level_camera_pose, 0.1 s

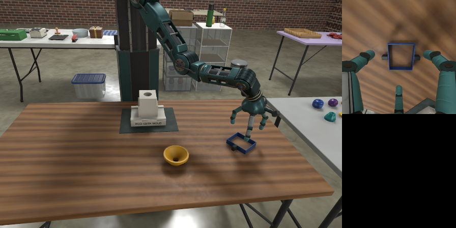R 352 533 745, 0 100 0, -98 0 -22, 121, tips 0 -69 153, 59 34 152, -60 35 152. Base. Camera 623, 2 54 84, 100 -5 0
R588633436500600500402500478121t500500500i500500500m500500500 B500500500

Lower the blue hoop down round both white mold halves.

R588637436500600500402500478121
